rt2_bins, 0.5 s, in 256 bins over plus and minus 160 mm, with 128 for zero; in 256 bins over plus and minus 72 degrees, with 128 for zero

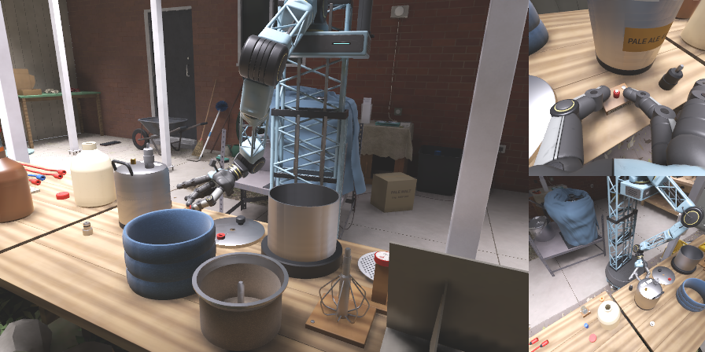R 438 -306 40, 68 -55 -48, -62 -78 0, 21, tips 0 -23 175, 30 124 158, 0 21 178, -30 122 159. Camera 1492 297 507, -91 -29 -29, -31 95 1

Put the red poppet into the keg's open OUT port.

0 128 127 131 128 128 128 241 128 133 127 128 123 132 128 121 126 128 123 133
